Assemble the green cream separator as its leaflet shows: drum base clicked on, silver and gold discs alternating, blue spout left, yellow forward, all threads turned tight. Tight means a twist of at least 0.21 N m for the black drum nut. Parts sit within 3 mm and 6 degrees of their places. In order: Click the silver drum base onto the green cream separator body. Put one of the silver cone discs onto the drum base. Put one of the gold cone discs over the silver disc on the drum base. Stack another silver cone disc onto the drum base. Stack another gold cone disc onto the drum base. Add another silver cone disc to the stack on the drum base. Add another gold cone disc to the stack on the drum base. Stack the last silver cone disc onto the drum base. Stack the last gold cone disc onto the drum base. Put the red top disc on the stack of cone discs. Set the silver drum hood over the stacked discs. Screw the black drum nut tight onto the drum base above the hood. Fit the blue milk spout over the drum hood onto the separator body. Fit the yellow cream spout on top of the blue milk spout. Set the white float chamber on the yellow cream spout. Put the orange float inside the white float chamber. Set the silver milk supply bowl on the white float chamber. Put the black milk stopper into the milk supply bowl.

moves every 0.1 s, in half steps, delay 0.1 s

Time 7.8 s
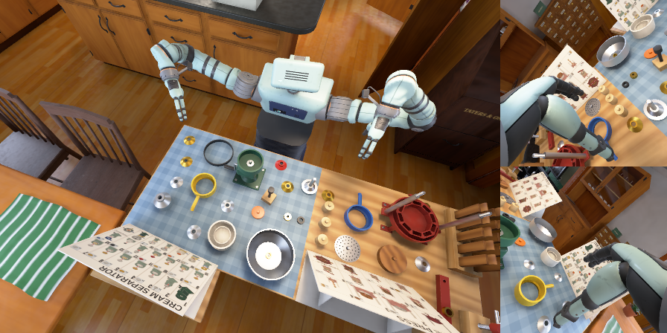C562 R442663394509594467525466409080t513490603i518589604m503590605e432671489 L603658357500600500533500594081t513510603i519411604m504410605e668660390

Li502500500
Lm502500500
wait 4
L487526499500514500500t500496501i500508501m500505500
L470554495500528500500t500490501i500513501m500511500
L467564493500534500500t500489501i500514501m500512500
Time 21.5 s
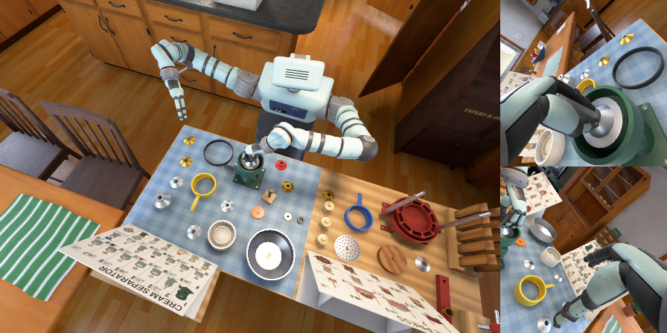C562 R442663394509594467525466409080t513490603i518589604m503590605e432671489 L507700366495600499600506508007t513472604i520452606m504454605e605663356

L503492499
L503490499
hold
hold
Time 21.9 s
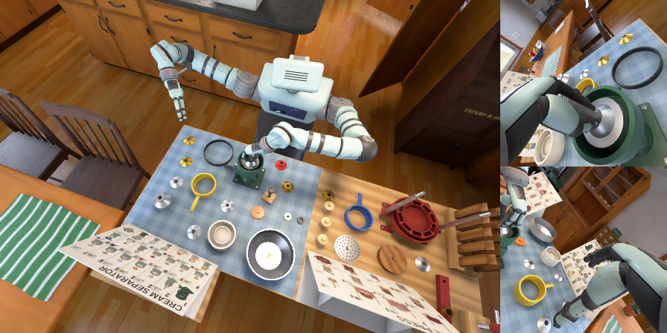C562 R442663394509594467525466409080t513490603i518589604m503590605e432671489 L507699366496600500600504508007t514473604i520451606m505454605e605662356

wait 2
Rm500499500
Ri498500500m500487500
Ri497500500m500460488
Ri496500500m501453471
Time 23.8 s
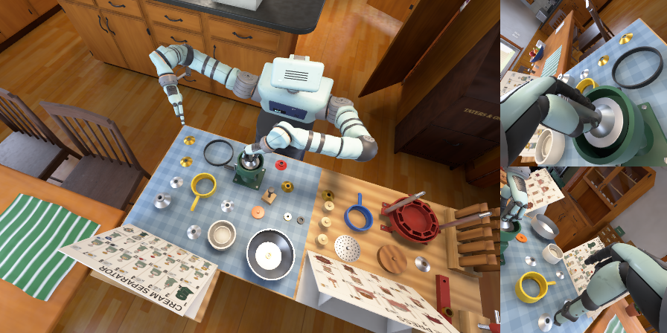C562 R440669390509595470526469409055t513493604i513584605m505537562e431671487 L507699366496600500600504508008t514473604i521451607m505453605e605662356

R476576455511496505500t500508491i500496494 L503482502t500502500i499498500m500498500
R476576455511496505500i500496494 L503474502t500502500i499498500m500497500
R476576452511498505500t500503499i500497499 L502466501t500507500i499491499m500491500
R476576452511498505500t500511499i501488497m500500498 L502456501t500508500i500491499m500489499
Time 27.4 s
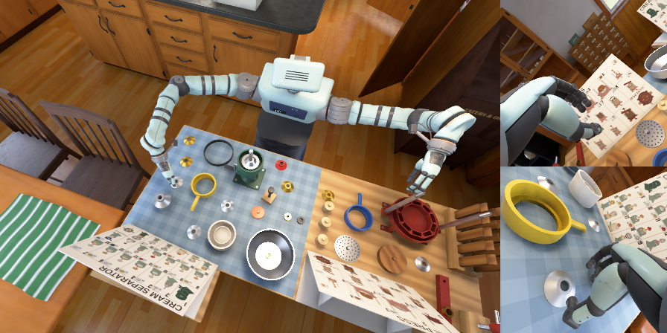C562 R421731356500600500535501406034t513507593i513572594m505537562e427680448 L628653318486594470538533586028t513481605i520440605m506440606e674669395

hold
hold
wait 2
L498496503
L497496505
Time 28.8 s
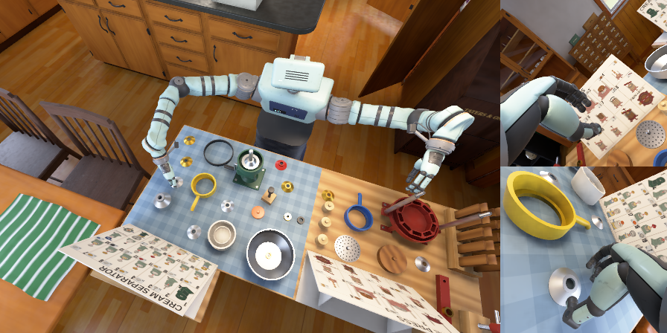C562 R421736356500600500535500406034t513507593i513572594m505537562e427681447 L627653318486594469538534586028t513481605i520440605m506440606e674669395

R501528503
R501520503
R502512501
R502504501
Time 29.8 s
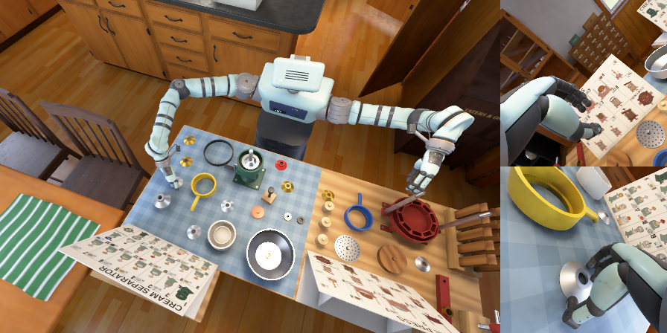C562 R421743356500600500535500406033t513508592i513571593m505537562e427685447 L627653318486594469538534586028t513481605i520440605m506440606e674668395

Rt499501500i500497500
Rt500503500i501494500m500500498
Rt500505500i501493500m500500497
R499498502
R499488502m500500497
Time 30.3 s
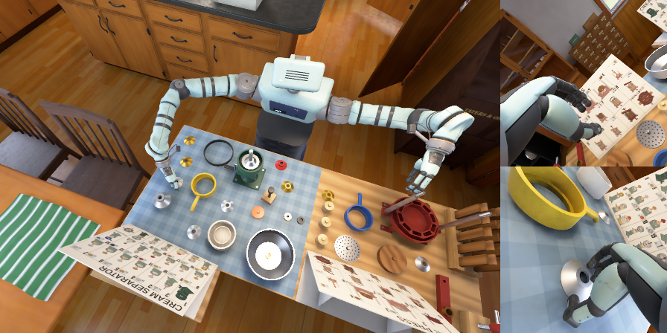C562 R421743356500600500535500406032t513509591i513571592m505537560e427685447 L627653318486594469538534586028t513481605i520440605m506440606e674668395

R501474503m500500497
R501462503
R502454504m500500497
R506448501
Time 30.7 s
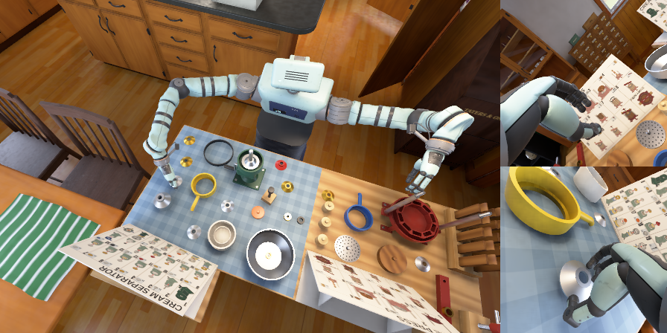C562 R420738356500600500535500406032t513509592i513571593m505537557e427683448 L627653318487594469538534586028t513481605i520440605m506440606e674669395

R527442505
R551436508500504500500m500500498e501468513
R574434511500506500500e507464516
R587434512500504500500
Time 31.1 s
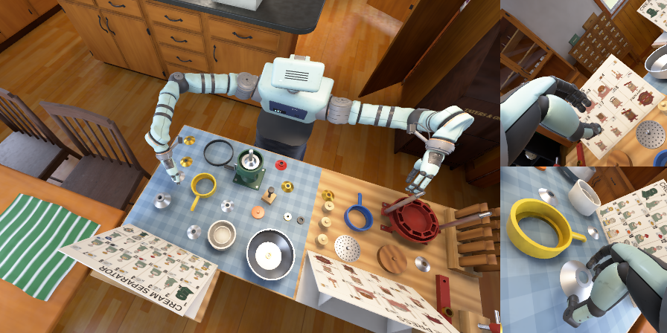C562 R428725357500600500533500406032t513509592i513571593m505537555e427678450 L627652318486594469538534586028t513481605i520440605m506440606e674668396

R591438512500504500500m500501498
R590438511500506500500
R589438513501506498500
R590436514501504498500
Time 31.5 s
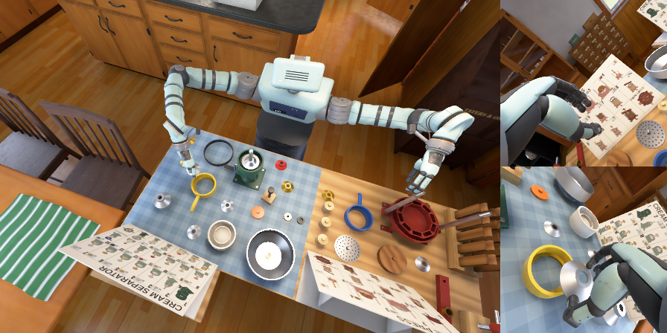C562 R448712359499600500529500404033t513509592i513571593m505538553e428671454 L627653318487594469538534586028t513481605i520440605m506440606e674668395

R591436512501504498500
R591438512501506498500
R591438512e520464472
R590436511498504499500
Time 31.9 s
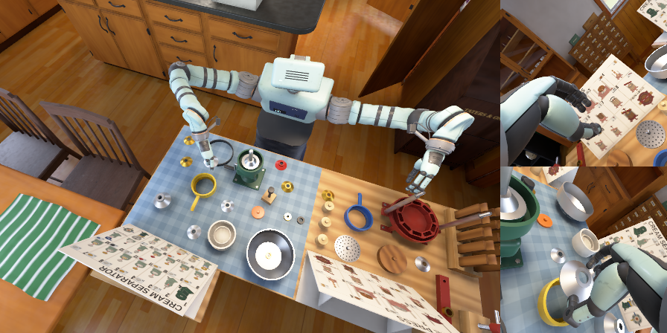C562 R468699362499600500526500403033t513509592i513571593m505538552e430666451 L627653318487594469538534586028t513481605i520440605m506440606e674668395

R589436513498506499500
R589438513501506498500
R591440512501504498500
R591444512500504500500
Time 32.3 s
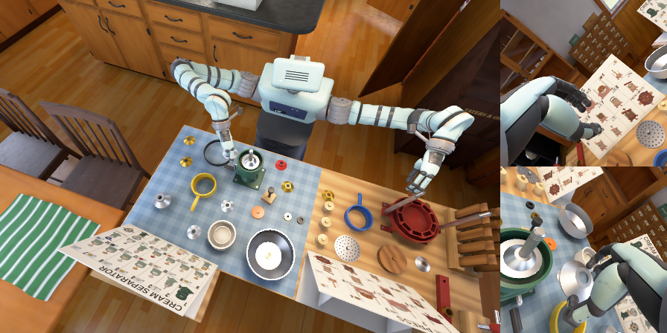C562 R488685364500600500522500402033t513509592i513571593m505538552e436657444 L627653318487594469538534586028t513481605i520440605m506440606e674669395

R584466513500504500500
R571490511498504499500
R544512509
R520526506
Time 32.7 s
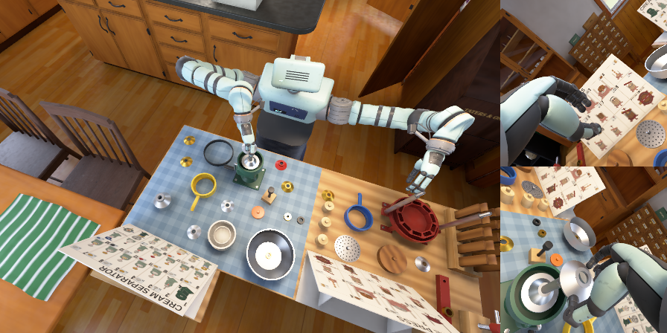C562 R505680366499600499519499402033t513509592i513571593m505538552e444649437 L627653318486594469538534586028t513481605i520440605m506440606e674669395

R505518503501500498500
hold
R498498503
hold
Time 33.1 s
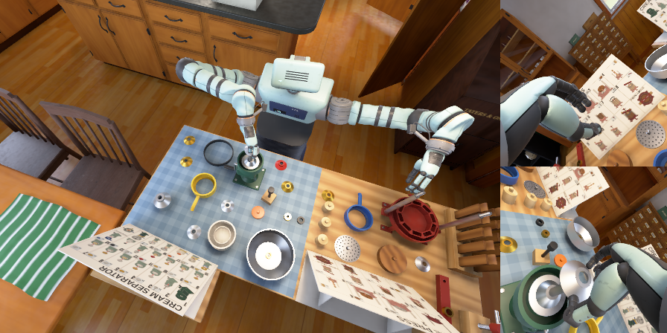C562 R507684366500600500519500402033t513509592i513571593m505538552e445649436 L627653318486594469538534586028t513481605i520440605m506440606e674669395

hold
R496502502499500497500
R493508503500500496500
R495514504
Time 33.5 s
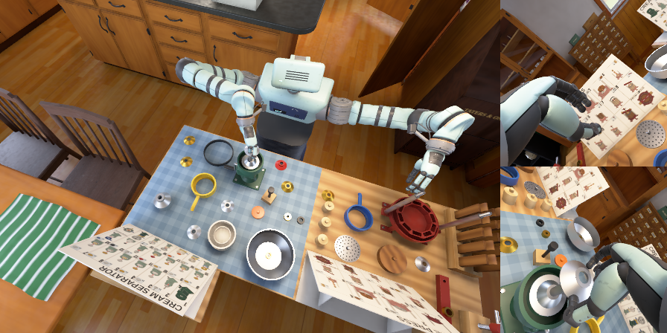C562 R506685366501600500519499402033t513509592i513571593m505538552e444650436 L627653318486594469538534586028t513481605i520440605m506440606e674669395

R498518503500500496500
R498520503501500487500
R498520503503500476500
R498520503506500471500t502506499e479526511
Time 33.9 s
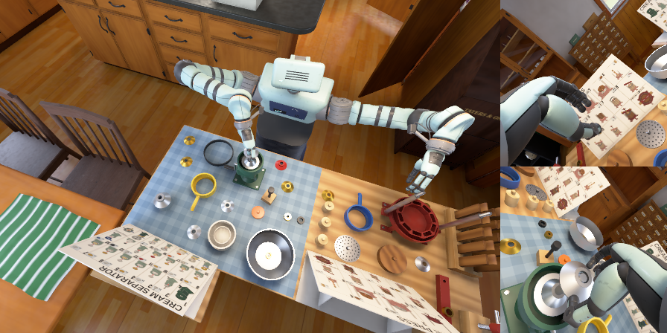C562 R506689366509600501519499402033t513509592i513571593m505538552e442653437 L627653318486594469538534586028t513481605i520440605m506440606e674669395

R499520502506500471500
R499526502503500480500
R501532503501500491500
R501534503
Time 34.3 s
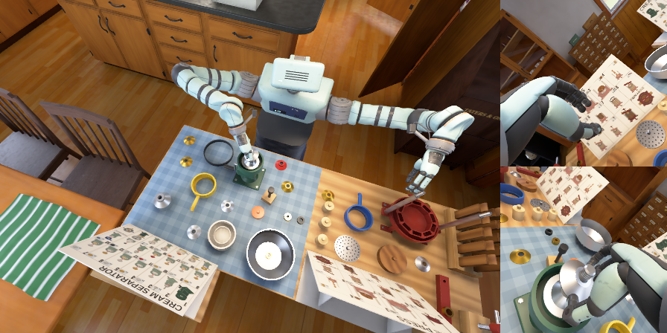C562 R506695366526597504518499402032t514509592i513571593m505538552e438658439 L627653318486594469538534586028t513481605i520440605m506440606e674669395

R501532503
R501526503
R501518503
R501508503
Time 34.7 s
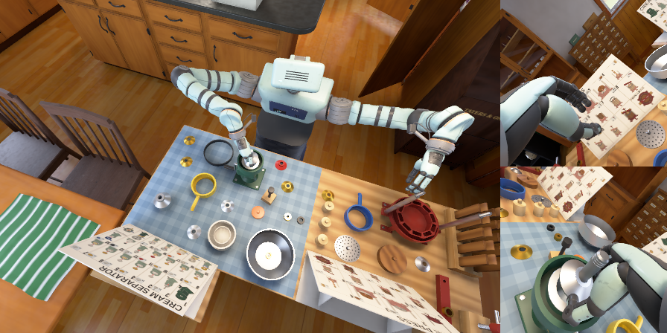C562 R506701366526596504518499402032t514509592i513571593m505538552e436661439 L627653318486594469538534586028t513481605i520440605m506440606e674669395

hold
hold
Rt499504500i500495499
R501496503t500501500i500498500
R501492503t500499501i500501501
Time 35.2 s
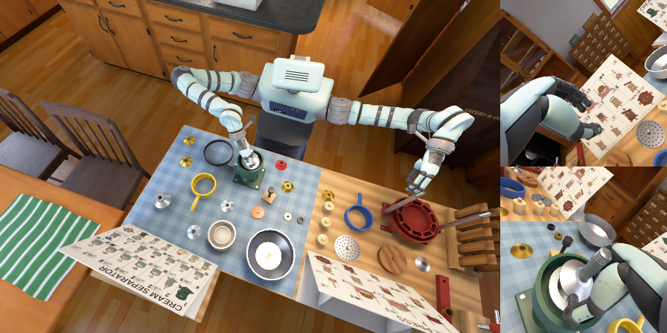C562 R506702366526596504518499402032t514509592i512571593m505538552e436661439 L627653318486594469538534586028t513481605i520440605m506440606e674669395

R499488502t501499501i500502502
R499482502t500496504i500504504m500500502
R498476503i500502503m500499505
R498466503t499497503
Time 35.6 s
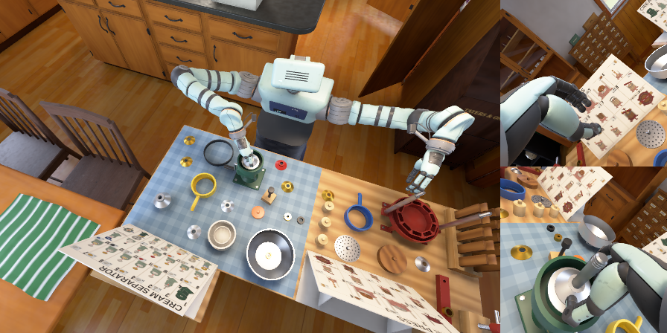C562 R507699366526596504519499402036t514507594i512574596m505538553e436661439 L627653318486594469538534586028t513481605i520440605m506440606e674669395

R501454503m500500505
R501442503t499499500m500500505
R499436502m500500505
R499440502
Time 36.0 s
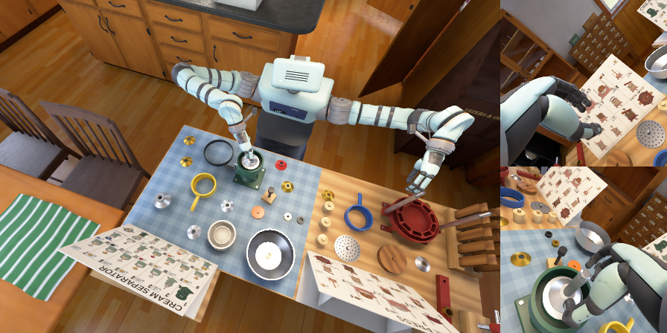C562 R506689366526596504518499402038t513505596i512574597m505537560e438658439 L627653318486594469538534586028t513481605i520440605m506440606e674669395

R496450507
R470472521499496502500e490498527
R441498538499492506500
R427520549497490508500
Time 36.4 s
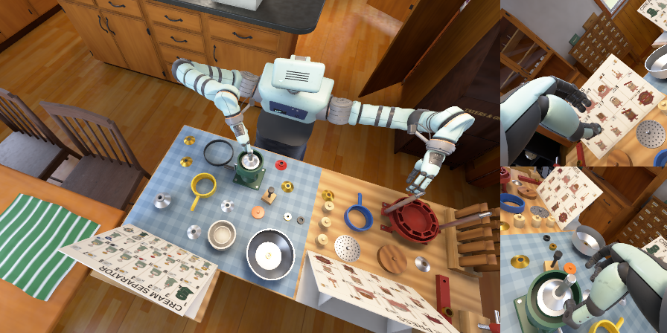C562 R502681369525597504520499402038t513504596i512574597m505537562e438655442 L627653318486594469538534586028t513481605i520440605m506440606e674669395

R424536549499490506500
R424542549500490507500
R427544549499490509500
R427544549499490509500
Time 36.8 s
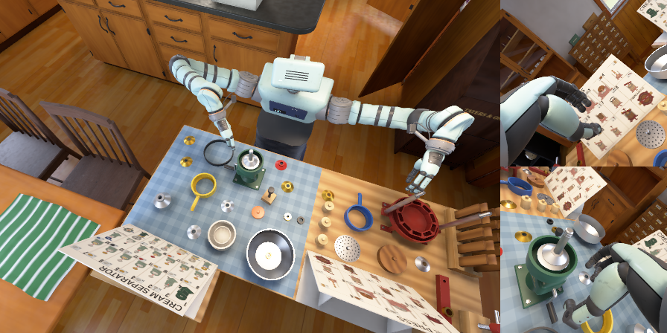C562 R485690379519598504528499404038t513504596i512574597m505537562e431663458 L627653318486594469538534586028t513481605i520440605m506440606e674669395

R427544549500492507500
R425544548499492506500
R425546548497490508500
R427546549499490509500
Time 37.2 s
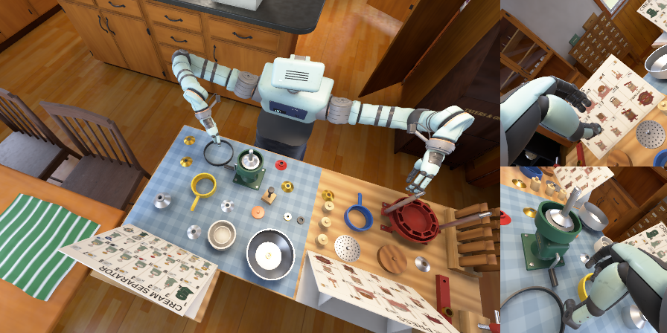C562 R469700390514599503534499406038t513504596i512574597m505537562e429669475 L627653318486594469538534586028t513481605i520440605m506440606e674668395

R427544549499490509500
R427544549497490508500e512520552
R427544549497490508500
R428544547497490508500
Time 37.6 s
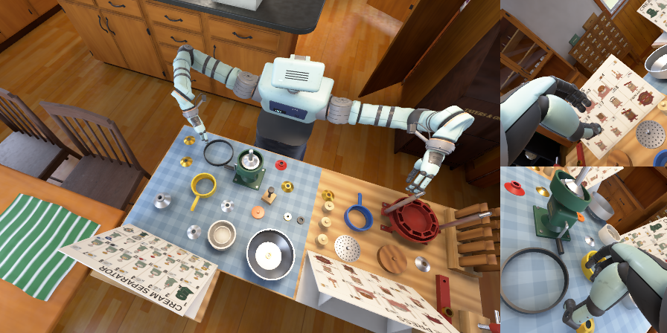C562 R453711400508600502541499409038t513504596i512574597m505537562e432674491 L627653318486594469538534586028t513481605i520440605m506440606e674668395

R425544548497490508500
R425544548497490508500
R428546547497492508500e510514522
R440556540499492506500e505516515
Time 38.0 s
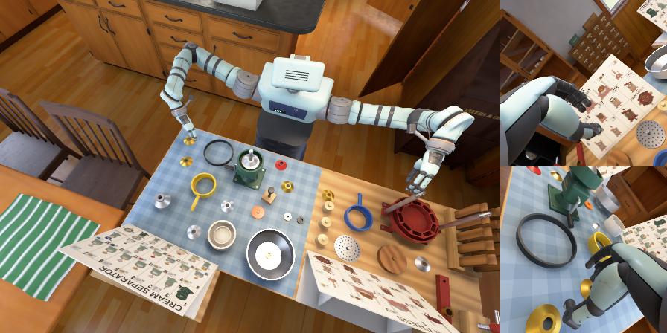C562 R436722410503600500548499412038t513504596i512574597m505537562e435677500 L627653318486594469538534586028t513481605i520440605m506440606e674668395

R454560532499494506500
R475538517
R494510506
R501498503
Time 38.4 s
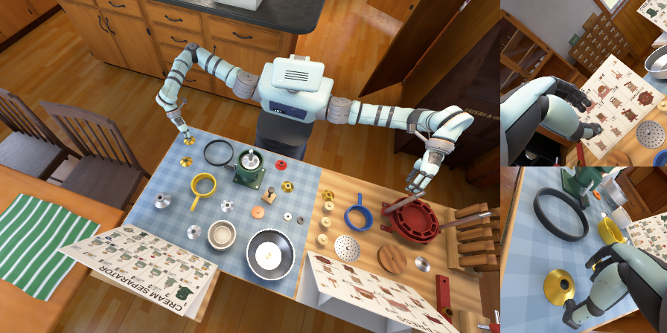C562 R428732416500600499551499414038t513504596i512574597m505537562e437679503 L627653318487594469538534586028t513481605i520440605m506440606e674669395

hold
R502498501t500502497i500498497
R503506499t500504500i501497500
R503516499t500502498i500499498
R502522501t500504500i500497500m500500499
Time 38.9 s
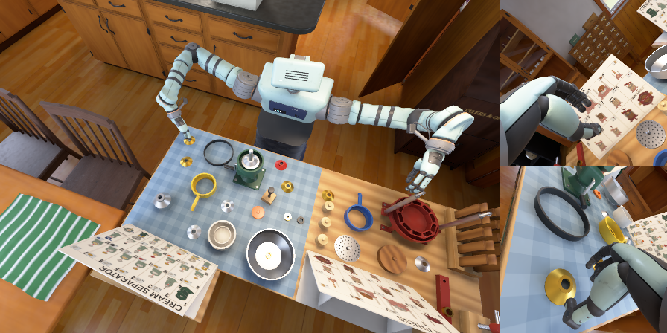C562 R428733416500600500551500414036t513506594i513572595m505537562e437679503 L627653318487594469538534586028t513481605i520440605m506440606e674668395

R502526501t500500498i500500498m500499500
R502524501t500499499
R501522503
R501518503
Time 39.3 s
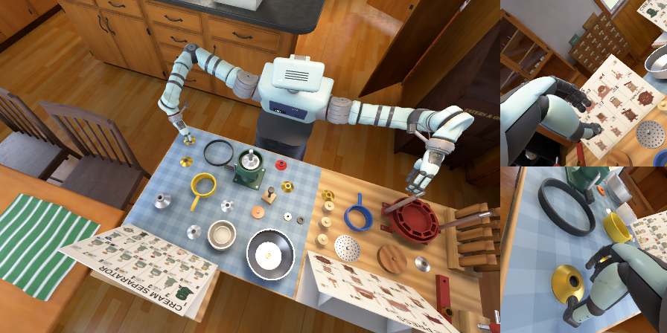C562 R428739416500600500551500414033t513508593i513571594m505536562e436679502 L627653318487594469538534586028t513481605i520440605m506440606e674669395

R501514503m500501500
R502510501
R502508501
Rt501500500
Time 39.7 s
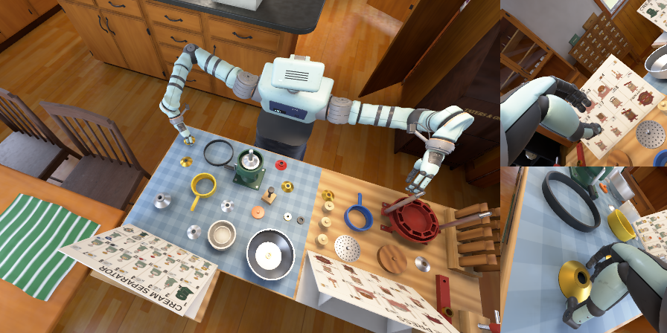C562 R428743416500600500551500414035t513507593i513571594m505537562e436679501 L627653318487594469538534586028t513481605i520440605m506440606e674668395

hold
hold
R499504502t500506498i500495498
R499506502
R502508501
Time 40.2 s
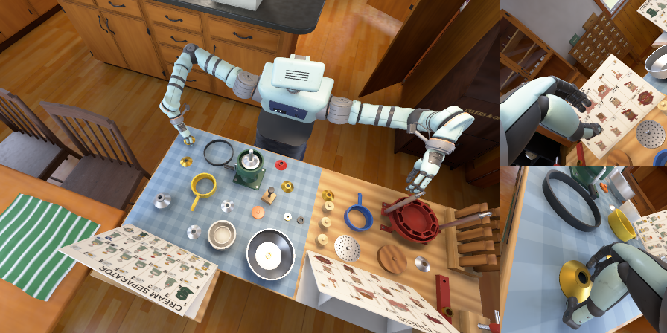C562 R428743416500600500551500414034t513508592i513571593m505537562e435679501 L627653318486594469538534586028t513481605i520440605m506440606e674668395

Rt500501500i501497500
R500506500t500503500i501494500m500500498
Rt500505500i501492500m500500497
R502498501
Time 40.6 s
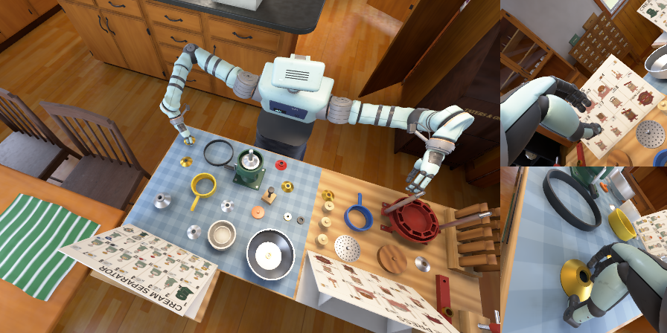C562 R428743416500600499551500414032t513509591i513571592m505537562e435679501 L627653318486594469538534586028t513481605i520440605m506440606e674668395

R501490503i501493500m500500497
R499476502500498500500
R501462503
R503454502500500500500m500500497
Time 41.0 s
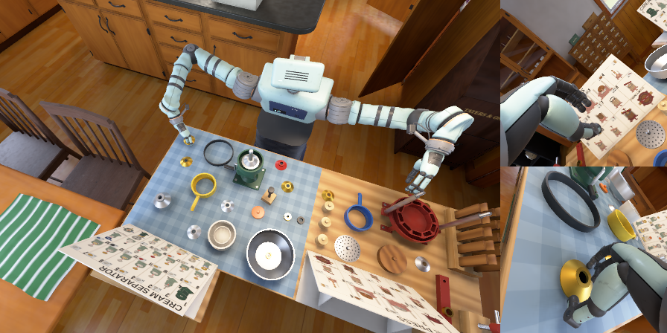C562 R428741416500600500551500414033t513508592i513570593m505537558e436679502 L627653318487594469538533586028t513481605i520440605m506440606e674669395

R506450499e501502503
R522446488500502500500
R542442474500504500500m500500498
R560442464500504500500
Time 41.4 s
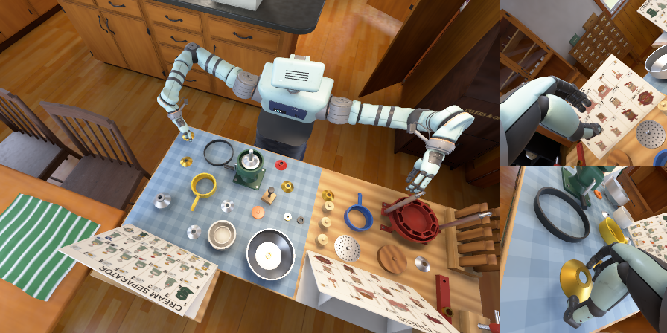C562 R430731414500600500551500414033t513508592i513570593m505537556e436679503 L627653318487594469538534586028t513481605i520440605m506440606e674669395

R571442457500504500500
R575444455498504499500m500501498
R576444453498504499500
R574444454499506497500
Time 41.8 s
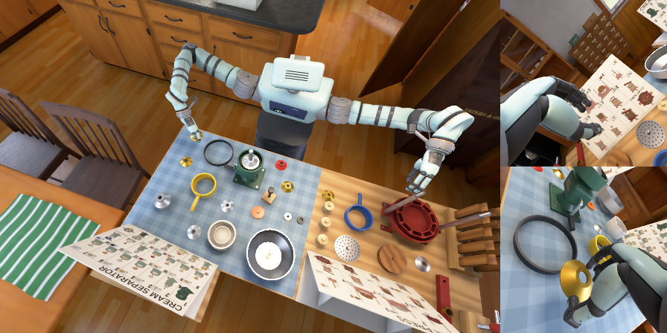C562 R445719405499600500548501412032t513509592i513570593m505537554e434675497 L627653318487594469538534586028t513481605i520440605m506440606e674668395

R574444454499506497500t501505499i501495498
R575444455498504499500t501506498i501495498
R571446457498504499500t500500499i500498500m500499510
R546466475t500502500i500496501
